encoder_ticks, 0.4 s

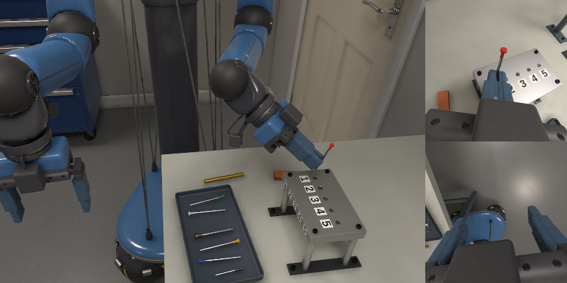R joints 8 24 83 0 -107 -8, 572 -283 157, 0 0 -100, 0 -100 0, 94. L joints -26 6 91 -53 -85 77, 548 188 155, 50 65 -58, 79 -61 0, 2. Torso joints 753. Camera 1004 -116 595, -77 18 -61, 21 98 1
2137,2323,2995,2048,826,1959,94,1756,2119,3085,1442,1083,2924,2,753

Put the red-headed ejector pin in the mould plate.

2137,2322,2997,2048,825,1958,94,1759,2119,3060,1434,1103,2945,0,753
